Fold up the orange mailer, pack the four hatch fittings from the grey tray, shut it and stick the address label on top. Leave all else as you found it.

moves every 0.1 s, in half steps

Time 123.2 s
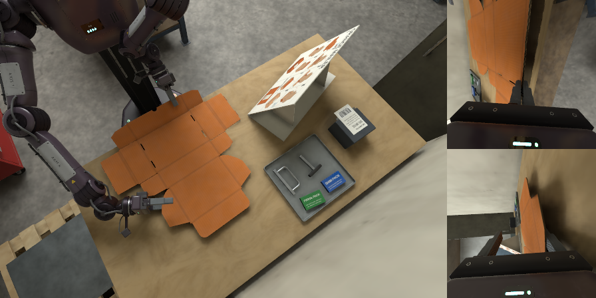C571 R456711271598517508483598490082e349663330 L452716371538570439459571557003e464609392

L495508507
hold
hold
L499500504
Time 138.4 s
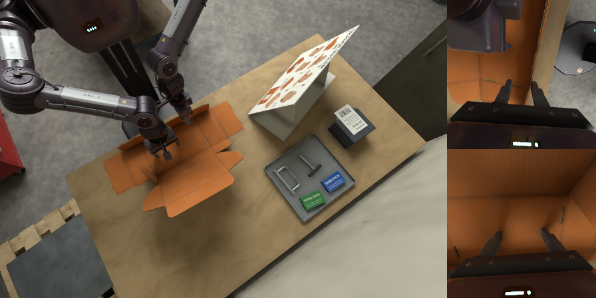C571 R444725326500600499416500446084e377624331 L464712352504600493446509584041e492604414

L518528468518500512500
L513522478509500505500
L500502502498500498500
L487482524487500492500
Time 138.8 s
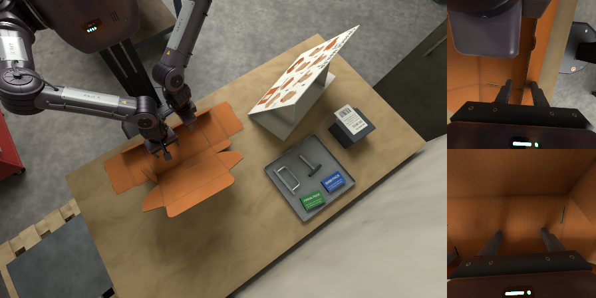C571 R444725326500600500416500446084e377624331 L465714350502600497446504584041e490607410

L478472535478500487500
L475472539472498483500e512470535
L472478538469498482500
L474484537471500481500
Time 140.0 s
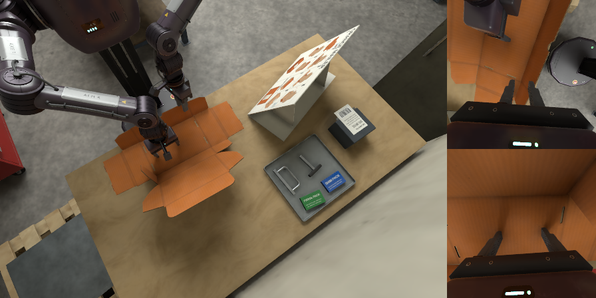C571 R444725326500600500416500446084e377624331 L462703362502598481431515571024e499601427

L530496494503472524500e524516533
L528496495503470524495
L527496493503472524500
L530496494503472524494
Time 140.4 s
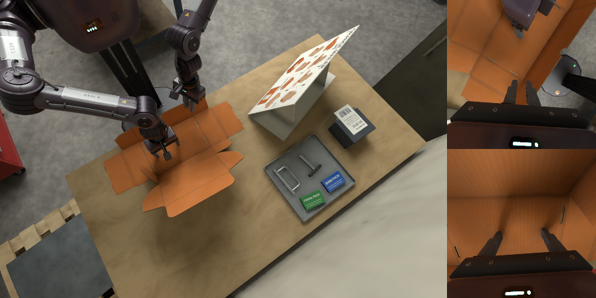C571 R444725326500600500416500446084e377624331 L469702360488598482416499554013e504605435

L530496494503472524500
L527496493503472522496
L527494491503472522500
L529494492503472524493
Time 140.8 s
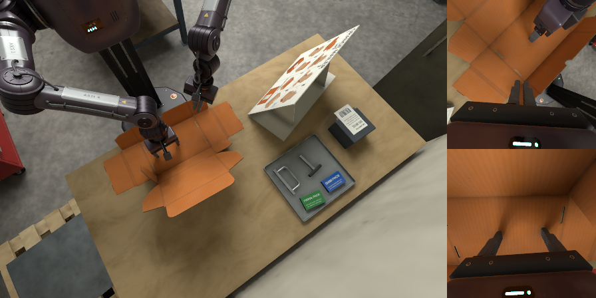C571 R444725326500600500416500446084e377624331 L476701359475595480408482534000e508610442

L529494492503472524500
L529496490503470522500
L529498486502470520500
L528502482502468518500e502512502
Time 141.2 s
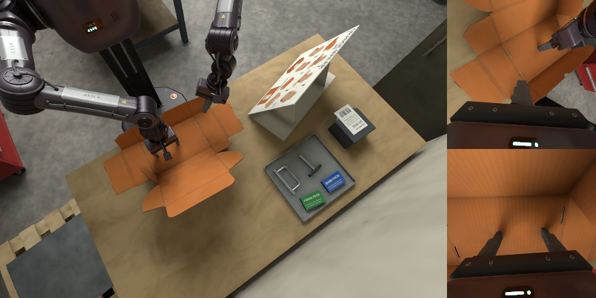C571 R444725326500600500416500446084e377624331 L482701357465591476406468515000e510615446

L528504480504466514500e502512498
L530504478504466514500e504518500
L529506476502466514500
L531504476501466512500
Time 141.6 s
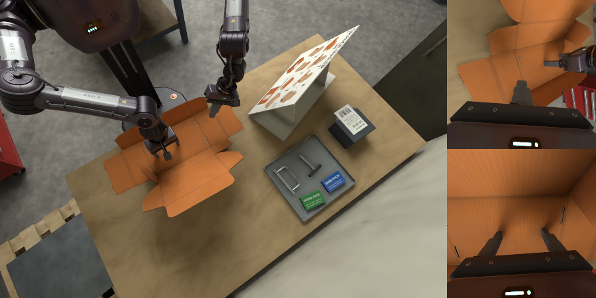C571 R444725326500600500416500446084e377624331 L489702352462587468410457489000e511618447

L532506478501466512500
L529506476501466512500
L529506476501466512500
L531504476502466514500
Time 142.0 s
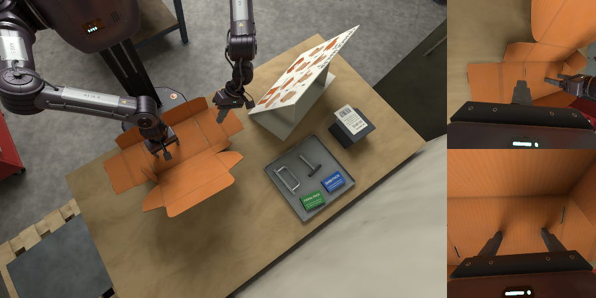C571 R444725326500600500416500446084e376624331 L498704346463583459423448463000e511623448

L532506478502464514500
L532506478503464512500
L532506478503466512500e501510490
L529504476501466512500
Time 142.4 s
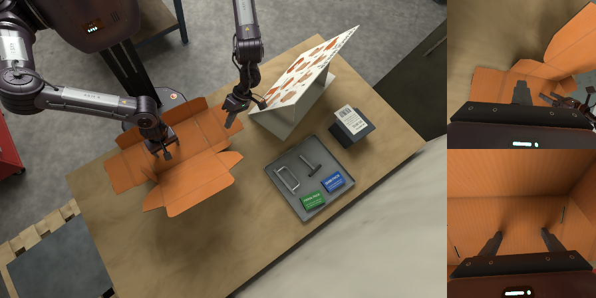C571 R444725326500600500416500446084e376624331 L506705341467581451441442443000e512626447

L532506478501466512500
L532508478501466512500
L525514471501470512500
L516524466501476510500
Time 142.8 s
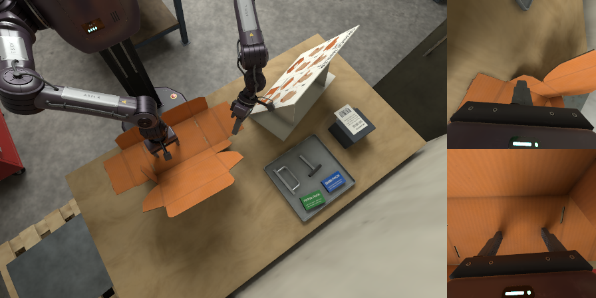C571 R444725326500600500416500446084e376624330 L512708335472579445463438431000e512630445

L501534464500486504500
L492538467500494500500
L491524479500498500500
hold
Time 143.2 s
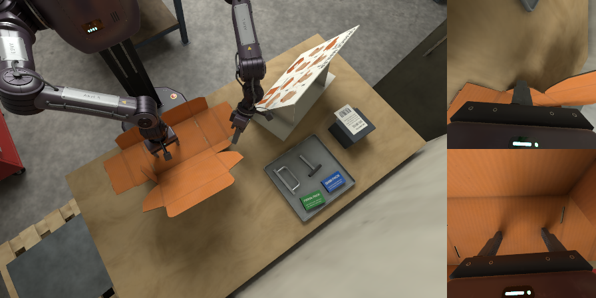C571 R444725326500600500416500446084e376624331 L512715329474579444467438429000e510635438

hold
hold
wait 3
L498498498
hold
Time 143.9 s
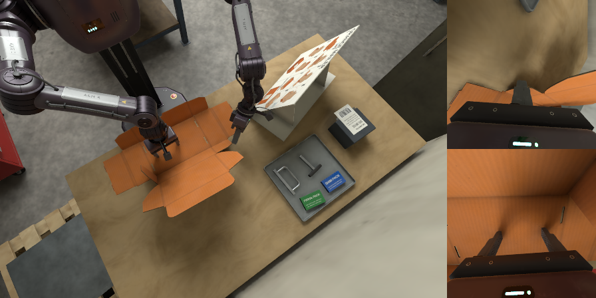C571 R444725326500600500416500446084e376624331 L512714329474579444467438429000e510635438

hold
hold
L498500484
L500502468
L497514456500498500500
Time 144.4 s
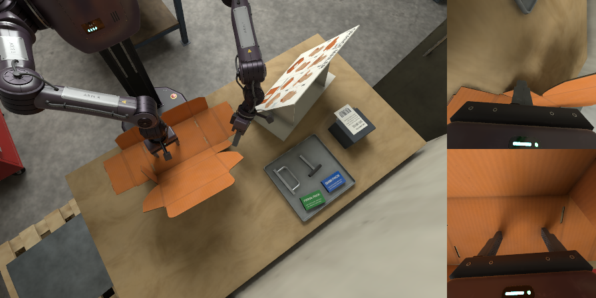C571 R444725326500600499416500446084e376624330 L512715327474579444467438429000e509635434

L493526457
L483532476
L478530503
L474516535
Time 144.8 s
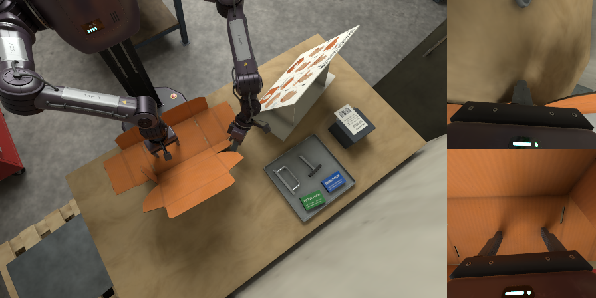C571 R444725326500600500416500446084e377624331 L510722320474579444467438429000e506639428

L471502558
L466492565
L457486560
L449478545
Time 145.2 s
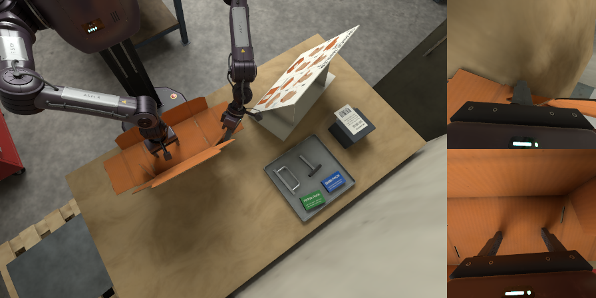C571 R444725326500600500416500445084e376624330 L504721331474578444467438429000e511639443

L439474530
L431476513
L427482497e499496490
L427496483e495498472
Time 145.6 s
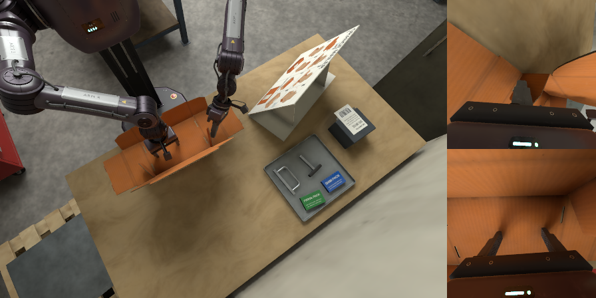C571 R444725326500600500416500445084e376624331 L488716336475579444467438429000e512638447

L432506472e491506459
L447516462
L466522454
L483524458e482530454
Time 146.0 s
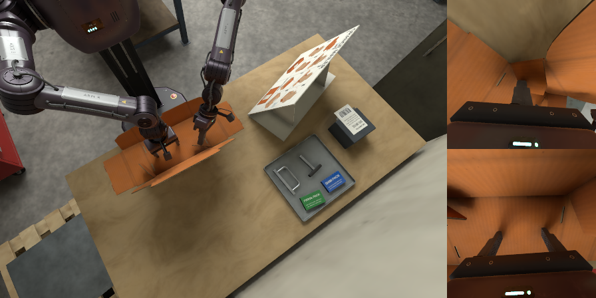C571 R444725326500600500416500445084e377624331 L477719328474579444467438429000e509640437

L492522467500502500500e484530466
L497510488498510498500
L495496505498520496500
L494490517497526492500
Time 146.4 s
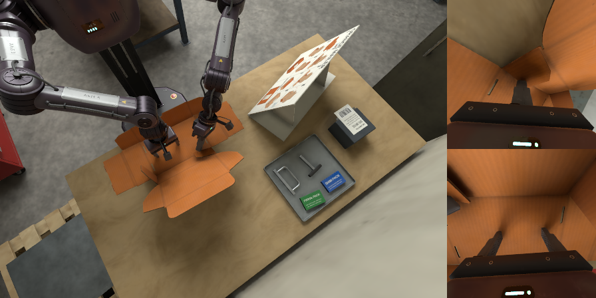C571 R444725326500600500416500445084e377624331 L476721324471578445461438432000e508643433

L491488521495532493500
L491486523495536493500
L491486521497536492500
L491488521497536492500
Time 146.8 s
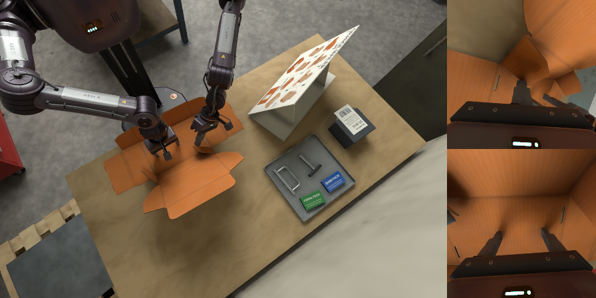C571 R444725326500600500416500445084e376624331 L475719329462579451441439447000e508640435

L491488521497534492500e499478490
L491488523497534492500e499476488
L489486522495536493500e497482490
L491488523495536493500e499484488
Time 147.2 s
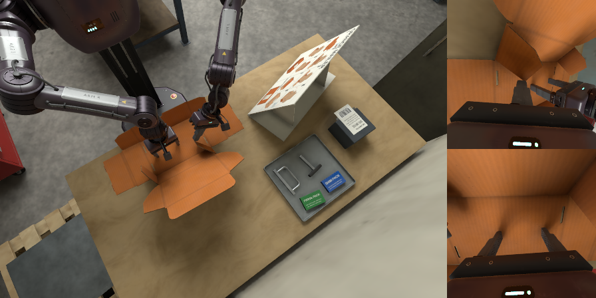C571 R444725326500600500416500445084e377624331 L473716334455580460426441467000e509635434

L493490523497536492500e496478482
L491486523497536490500
L491486527499536488500
L492482531500538482500
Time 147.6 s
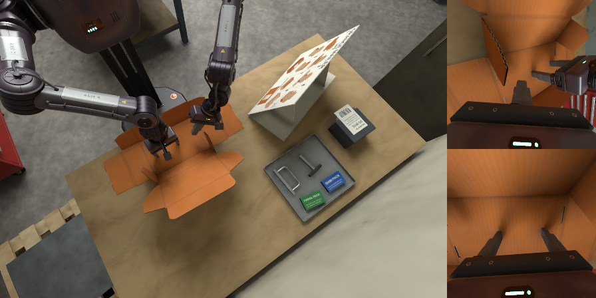C571 R444725326500600500416500445084e377624331 L471713340451582472416447491000e508630432

L490478535501540474500
L489478540502540469500
L489476540504542467500
L489474540504542467500e476444473
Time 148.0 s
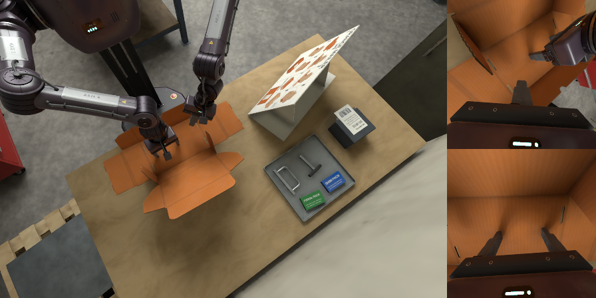C571 R444725326500600500416500445084e377624331 L469708348464592486408466519000e506620429

L491474539504542467500
L493476539502540468500
L495478539500540468500
L501484542492538469500
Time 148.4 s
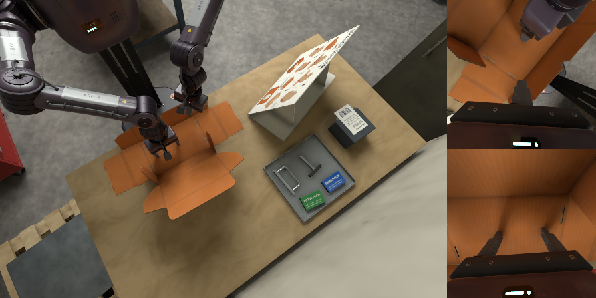C571 R444725326500600500416500445084e377624331 L468703357485599496413489548000e501608426

L510492547484536468500
L516496550478532467500e509476543
L516498550474532467500e512482551
L516500548474532469500
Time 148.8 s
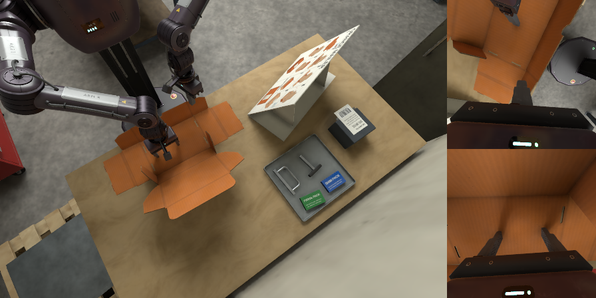C571 R444725326500600500416500445084e377624331 L471702368508598480429519568000e504603436

L514500549474532469500e524514560
L510506549476530471500e530542561
L508516545479524474500e531562559
L502542534486516484500e527576541
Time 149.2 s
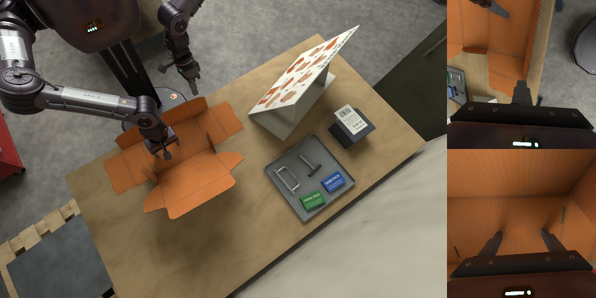C571 R444725326500600500416500445084e377624331 L474704378522589460453546575000e509611450

L500564516493508491500e518572514
L508568487e510562497
L519558461502500500500e502544486
L526534446509500505500
